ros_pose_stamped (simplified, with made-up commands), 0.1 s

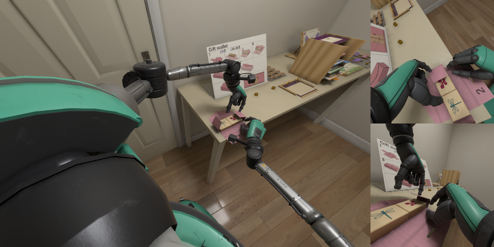R 580 157 24, 55 57 -61, 77 -7 63, 7, tips 15 31 124, 16 62 125, 6 44 75, -9 40 66, -22 39 60. L 592 231 60, -40 -8 -91, -88 32 35, 52, tips 15 -3 125, 16 -96 125, 7 -43 75, -10 -40 66, -21 -39 60. Base. Head 45 45. Camera 101 57 515, 43 50 -75, 70 -71 -7
right_pose: {position: {x: 0.5805, y: 0.1570, z: 0.0240}, orientation: {x: 0.583, y: 0.683, z: 0.440, w: 0.027}}
right_gripper: {position: 0.0069}
right_thumb: {thumb_x: 0.0149, thumb_y: 0.0309, thumb_z: 0.1242}
right_index: {index_x: 0.0156, index_y: 0.0617, index_z: 0.1255}
right_middle: {middle_x: 0.0063, middle_y: 0.0438, middle_z: 0.0745}
right_ring: {ring_x: -0.0095, ring_y: 0.0400, ring_z: 0.0664}
right_little: {little_x: -0.0215, little_y: 0.0387, little_z: 0.0601}
left_pose: {position: {x: 0.5922, y: 0.2313, z: 0.0604}, orientation: {x: 0.575, y: -0.791, z: -0.086, w: 0.189}}
left_gripper: {position: 0.0521}
left_thumb: {thumb_x: 0.0151, thumb_y: -0.0025, thumb_z: 0.1245}
left_index: {index_x: 0.0156, index_y: -0.0960, index_z: 0.1250}
left_middle: {middle_x: 0.0066, middle_y: -0.0432, middle_z: 0.0746}
left_ring: {ring_x: -0.0096, ring_y: -0.0402, ring_z: 0.0664}
left_little: {little_x: -0.0213, little_y: -0.0388, little_z: 0.0598}
base: {forward: 0.0000, left: 0.0000, turn_left: 0.000}
head: {pan: 0.780, tilt: 0.782}

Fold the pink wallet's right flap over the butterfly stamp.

right_pose: {position: {x: 0.5750, y: 0.1556, z: 0.0325}, orientation: {x: 0.583, y: 0.684, z: 0.438, w: 0.027}}
right_gripper: {position: 0.0158}
right_thumb: {thumb_x: 0.0114, thumb_y: 0.0226, thumb_z: 0.1254}
right_index: {index_x: 0.0155, index_y: 0.0622, index_z: 0.1256}
right_middle: {middle_x: 0.0063, middle_y: 0.0439, middle_z: 0.0746}
right_ring: {ring_x: -0.0095, ring_y: 0.0401, ring_z: 0.0665}
right_little: {little_x: -0.0214, little_y: 0.0386, little_z: 0.0601}
left_pose: {position: {x: 0.5911, y: 0.2311, z: 0.0560}, orientation: {x: 0.574, y: -0.791, z: -0.091, w: 0.193}}
left_gripper: {position: 0.0527}
left_thumb: {thumb_x: 0.0150, thumb_y: -0.0027, thumb_z: 0.1245}
left_index: {index_x: 0.0164, index_y: -0.0975, index_z: 0.1251}
left_middle: {middle_x: 0.0066, middle_y: -0.0432, middle_z: 0.0747}
left_ring: {ring_x: -0.0097, ring_y: -0.0395, ring_z: 0.0663}
left_little: {little_x: -0.0207, little_y: -0.0389, little_z: 0.0601}
base: {forward: 0.0001, left: 0.0000, turn_left: 0.000}
head: {pan: 0.778, tilt: 0.781}
